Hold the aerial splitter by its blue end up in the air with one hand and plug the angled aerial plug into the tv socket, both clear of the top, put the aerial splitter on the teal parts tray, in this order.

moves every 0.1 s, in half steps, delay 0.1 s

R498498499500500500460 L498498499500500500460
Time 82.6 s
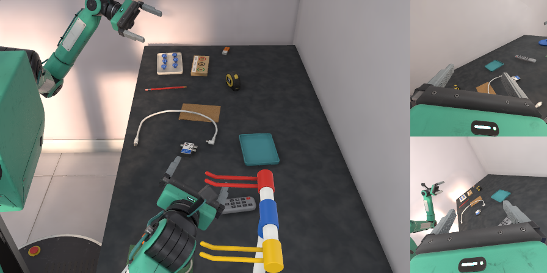C540 R497659406525514596587539471110e423700303 L456646566589519459455542421110e348705576

R497500503498500499460 L502502494502502501460
R495502513496500500460 L509506489506504502460
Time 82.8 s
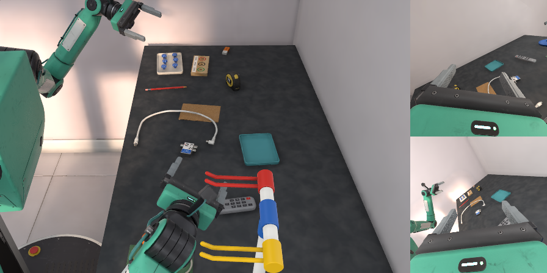C540 R497659406526515596587539471082e423700303 L456646566589519458454542422081e348705576

R492504529491498501479 L524516480510506507460
R489508547485498500500 L539528471518510510472
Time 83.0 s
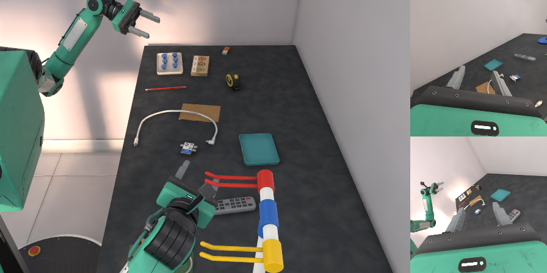C540 R496659409525518595587538470061e425699303 L459648564588523457452543424042e348703577

R483512565478498500500 L553538462525514513500
R480514578474496500500 L560542456526516515500
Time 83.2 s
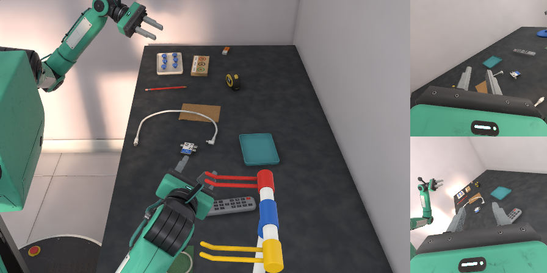C540 R495661416524525594588536468061e430696305 L464652560584530455446547430034e350698581

R479518585472496499500 L561542454528518516500
R479522585472496499500 L557544457528518516500
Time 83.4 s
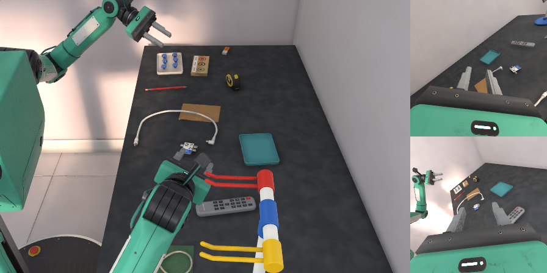C540 R493663425523534591588532466061e437694309 L471657555579540453439550439034e353690586

R478530582472496499500 L551544463530518515500
R480538578472496499500 L539542471530518515500
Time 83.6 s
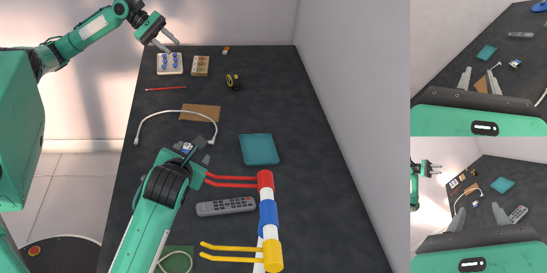C540 R491666434522543588589528464061e445692315 L477662551573549453432552449034e357680591

R481544575474498500500 L525538476528518516500
R482546568476498501500 L516536483526516515500e521390526
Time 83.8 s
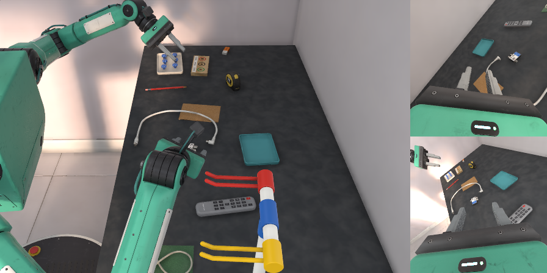C540 R489671442521551583589525462061e450692322 L480667549567558453426553459034e359668595

R483546560478498500500 L510534491525514513500e523416516
R485540550483498499500 L507528494521512511500e534464506
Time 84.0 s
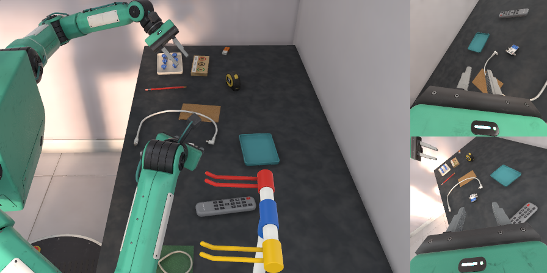C540 R488675447520557580590522462061e453692326 L481670548562564455422552466034e360662596

R487534545485498500500 L505524493519512510500e539512499
R487534545485496500500 L506524492519512510500
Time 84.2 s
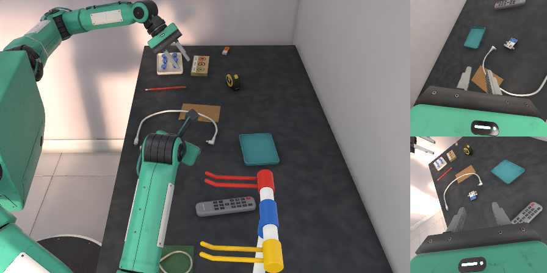C540 R487680454520562576590519461061e457692334 L482673547557571458418551475034e365658597

R485542555480496500500 L508532491522514514500
R483552565476498501500 L512538488526516515500
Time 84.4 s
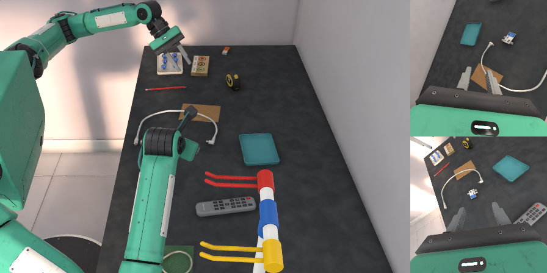C540 R485684460518567572591517461061e460691340 L483677547551577461414549483034e371664596

R484554569476498501500 L514542488528518516500
R484558567477496499500 L515546489528518516500
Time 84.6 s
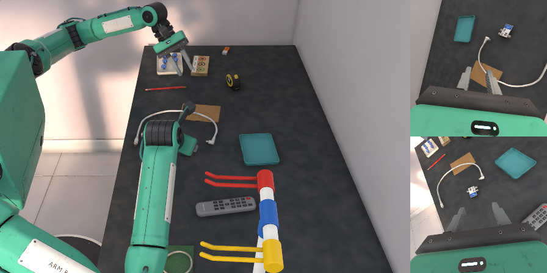C540 R484690467518574565591513460061e464691349 L485682546544583466411545494034e379669594

R486560564477496499500 L516550487530518517500
R489564561474498500500 L516554487530518517500
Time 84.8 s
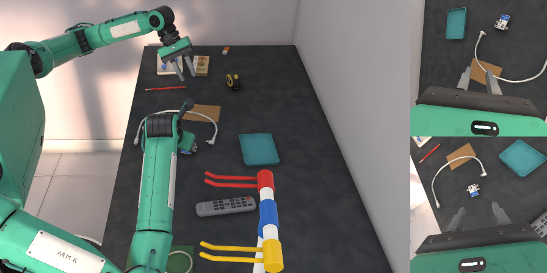C540 R482697474517579559592509461061e466691357 L487687545537589472408539504034e386672592

R493566558474498500500 L518560488530518517500e559516479
R494566554477496499500 L517562490529516514500
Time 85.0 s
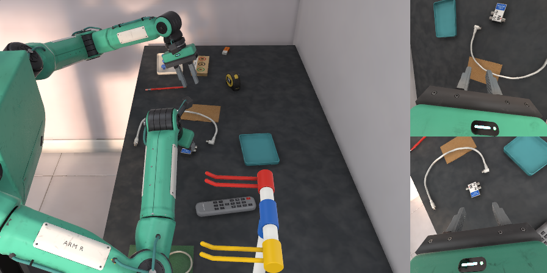C540 R482702479517583553592507461061e467690361 L488692544531592477407534512034e390674590

R496560546481496498500 L515556491527516514500
R495550537483498499500 L513550490523514512500
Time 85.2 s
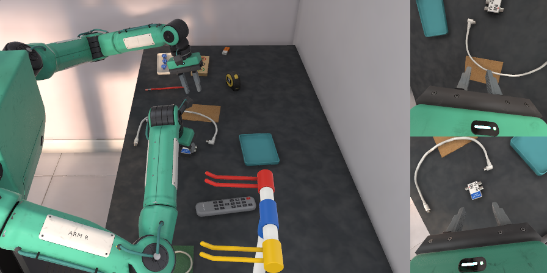C540 R481711486516588545592503462061e468690373 L491700543523596487406526523034e398676587

R496532524487500499500 L509534493516510509500
R496518514494500499500 L506520496510506507500
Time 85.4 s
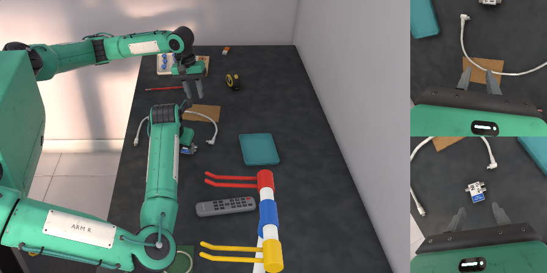C540 R481715489516590540593500462061e468689377 L492704542519598492406521529034e401677585

R498506504
L499500497
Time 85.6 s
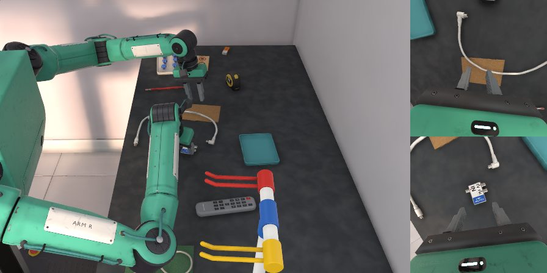C540 R481716490516591539593500462061e468690378 L493706542518598494406519530034e403678584

R498498499500500500500
hold
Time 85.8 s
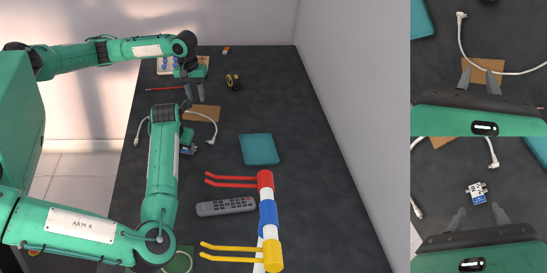C540 R481716490516591539593500462061e468690378 L493706542518598494406519530034e403678584

hold
hold
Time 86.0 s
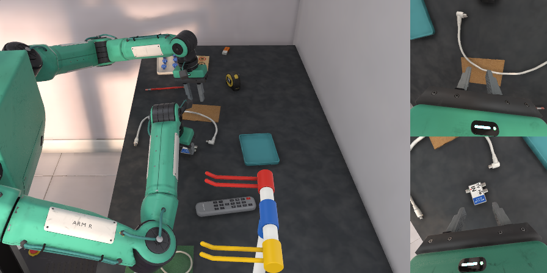C540 R481717490516591539593500462061e468689379 L493706542518598494406519530034e402678584

R497496497 L497496497
R498494495
L497496497
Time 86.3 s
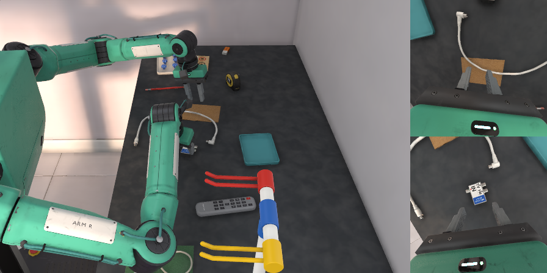C540 R481716490516591539593500462061e468689378 L492705542518598494406519530034e402678585

hold
hold
R498500499500498500494
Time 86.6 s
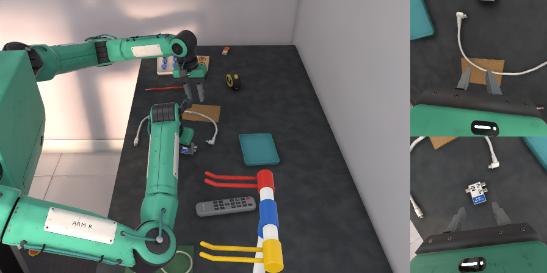C540 R481716490516591539593500462061e468689378 L492705542518598494406519530034e402678585

R499502502500496500500
R501506503500494500500
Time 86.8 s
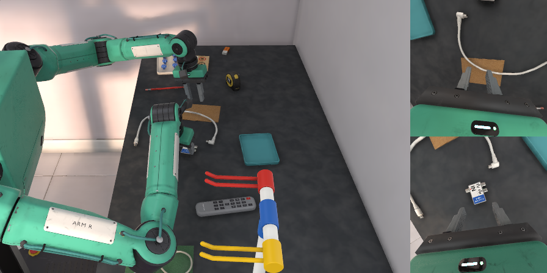C540 R481716490516591539593500463056e468689378 L492705542518598494406519530034e402678585

R505514504500488500500
R508522508500484500500
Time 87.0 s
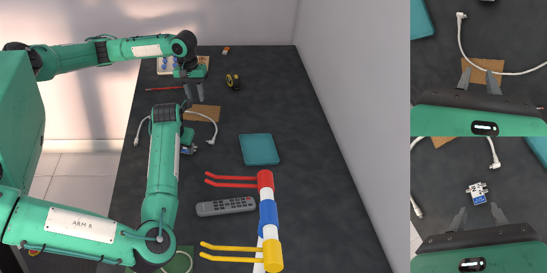C540 R481717490514591540594500465055e468689378 L492705542518598494406519530034e402678585

R510526513500484500500
R507528514500486500500
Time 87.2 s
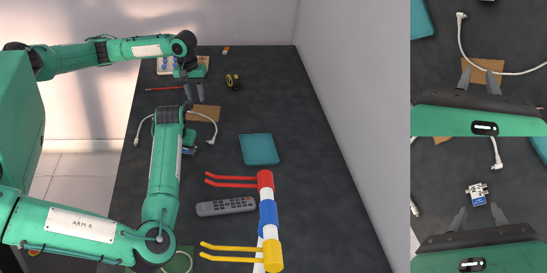C540 R483720492512591540596500471055e467690379 L492705542518598494406519530034e402678585

R504526510501490498500
R501520507
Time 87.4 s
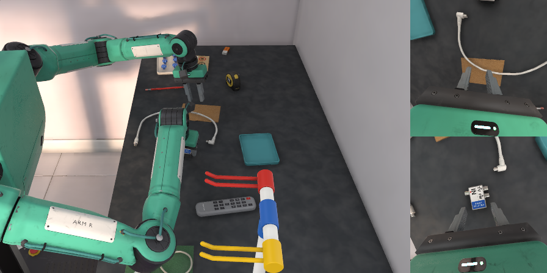C540 R483723493510591541597500476055e467691380 L492705542518598494406519530034e402678585

R500512504
R499508502
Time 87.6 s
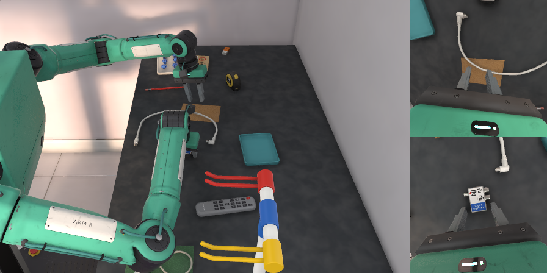C540 R484725494510591541597500477055e467691381 L492705542518598494406519530034e402678585

hold
hold
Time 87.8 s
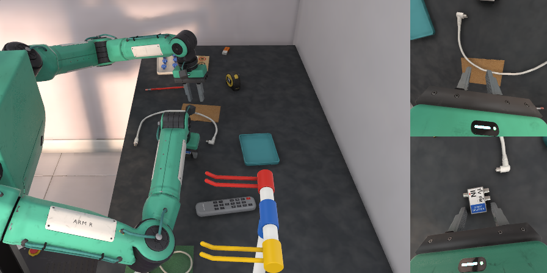C540 R484726494510591541597500477055e466691381 L492705542518598494406519530034e402678585

R499498497500500500460
R499498497500500500460
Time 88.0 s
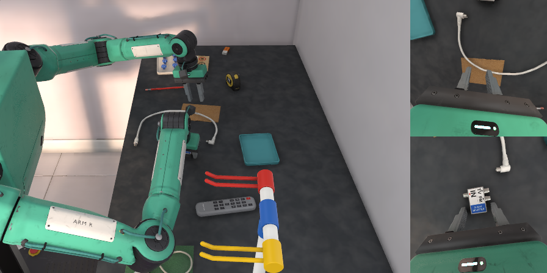C540 R484726494510591541597500477055e466691381 L492705542518598494406519530034e402678585

R499498497500500500460
R498498499500500500465
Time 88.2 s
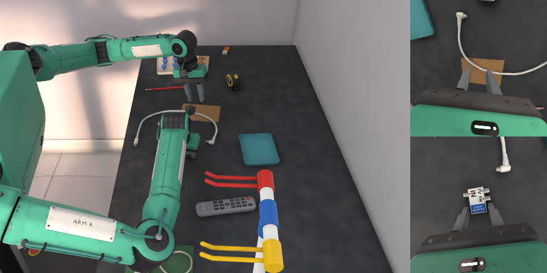C540 R484726494510591541597500477034e466691381 L492705542518598494406519530034e402678585

hold
hold
hold
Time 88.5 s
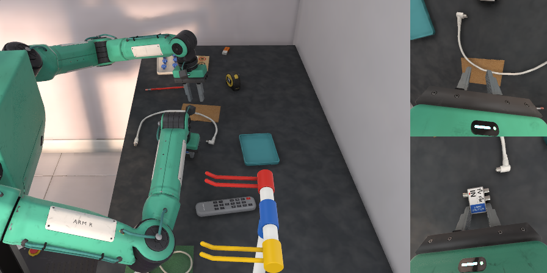C540 R484726494510591541597500477034e466691381 L492705542518598494406519530034e402678585

hold
R499492497
R501484498 L499498497
R504470495503500499500 L501498492
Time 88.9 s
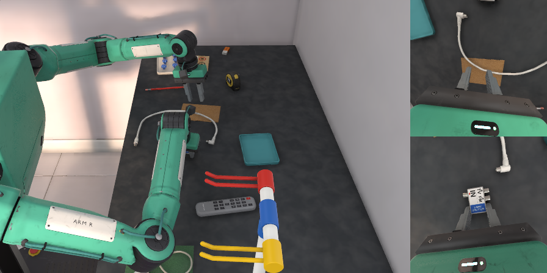C540 R484726494510591541597500477034e466691381 L492705542518598494406519530034e402678585

R511458494503502497500 L505500483
R530448487504502495500e509484493 L510504465
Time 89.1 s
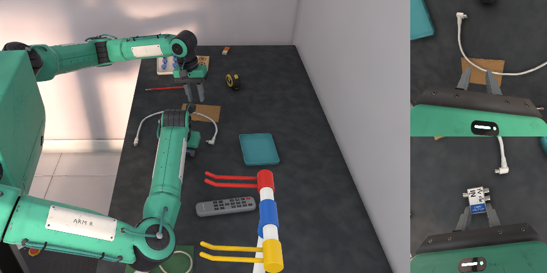C540 R485722494510590542597500477034e468689380 L493705541518598494406519530034e404678584

R547446481506502492500 L517506449
R566452472507504488500 L526510435
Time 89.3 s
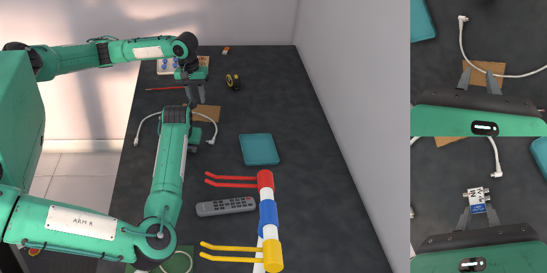C540 R488717493512590543597498476034e469687379 L494706537518598494406519530034e407680581

R580458466509504484500 L530512426
R587468463512504483500 L530520424
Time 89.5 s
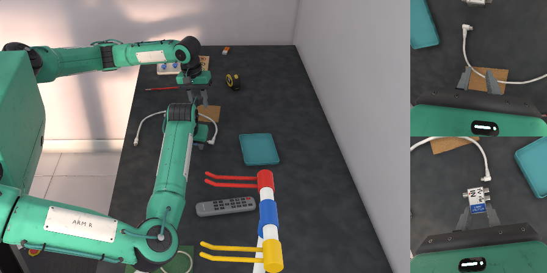C540 R496712490517588545596494474034e470685375 L497708530518598494406519530034e413682577

R589476464512504483500 L529526427
R582478465509504484500 L525530441
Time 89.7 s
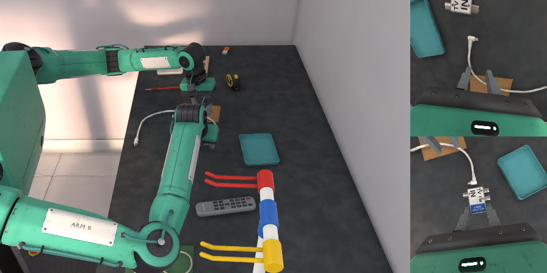C540 R505709486523585548596489473034e470684371 L501710522518598494406519530034e418685573

R568482473507504488500 L519528456
R547486481506504492500 L512522472
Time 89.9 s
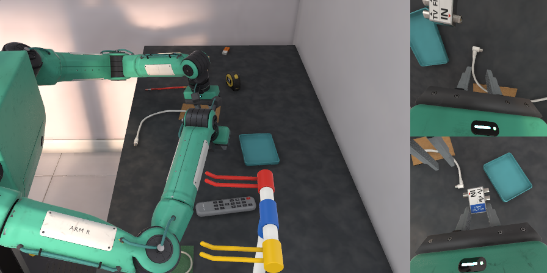C540 R514708483528582550595485471034e471683369 L503714517518598494406519530034e420687570

R530492487505502493500 L507516483
R512494492 L501508492e505498498
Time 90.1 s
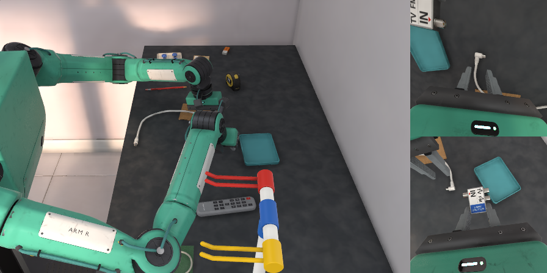C540 R518707482530581551594484470034e471683368 L504715515518598494406519530034e421688569

Le503498499
L498496499
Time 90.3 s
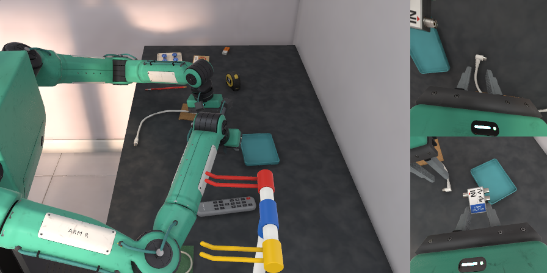C540 R520706481531579552594483470034e471683367 L505717514518598494406519530034e421688569

hold
hold
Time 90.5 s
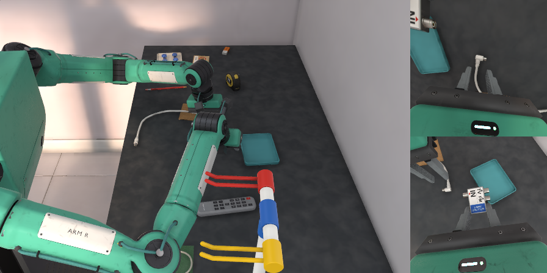C540 R520706481531580552594483470034e471683367 L505717514518598494406519530034e421688568

hold
L500502496500500500494
L502506494
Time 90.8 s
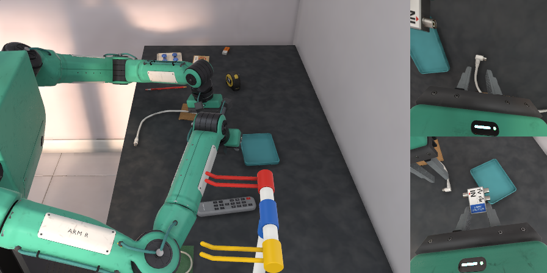C540 R520706481531580552594483470034e471683367 L505717514518598494406519530034e421688568

L503514493501498498500
R499498497 L504522491501496498500
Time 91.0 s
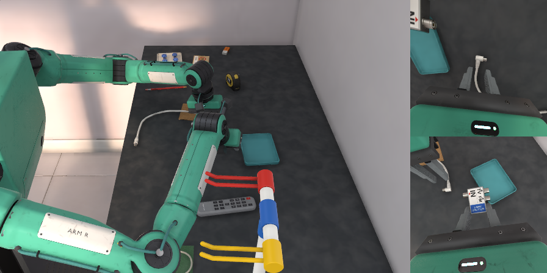C540 R520706481531580552594483470034e471683367 L505718513518598494406519530028e422689568

L507528490500496500500
L506530492
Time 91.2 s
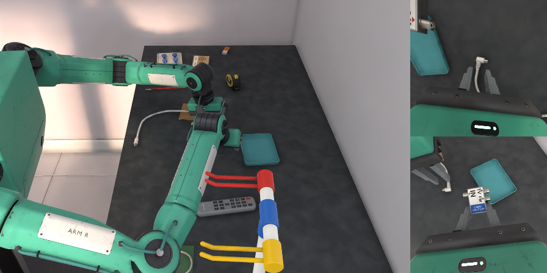C540 R520706481531580552594483470034e471683367 L506721513519598494406520528028e422690567

L504526495
L503520497
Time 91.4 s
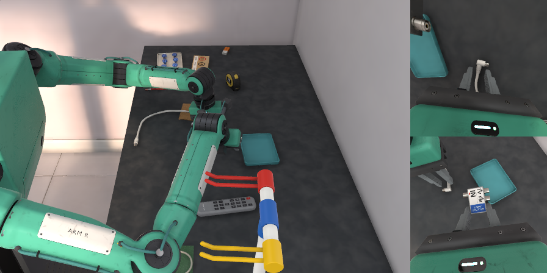C540 R520706481531580552594483470034e471683367 L507724512518598494406519528028e422691566

L501510498
L499506497
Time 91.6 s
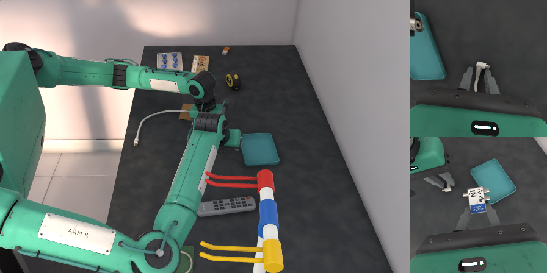C540 R520706481531580552594483470034e471683367 L507726512518598494406519528028e421692566

hold
hold
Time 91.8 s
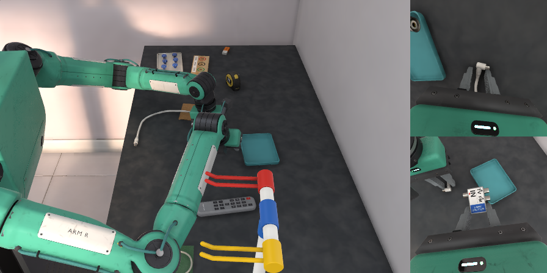C540 R520706481531580552594483470034e471683367 L507727512518598494406519528028e421692566

L499498497500498500472
hold
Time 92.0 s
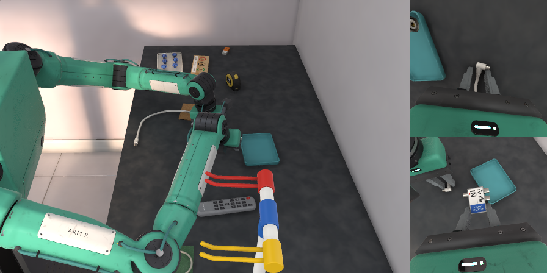C540 R520706481531580552594483470034e471683367 L507727512518598494406519528028e421692566

hold
hold
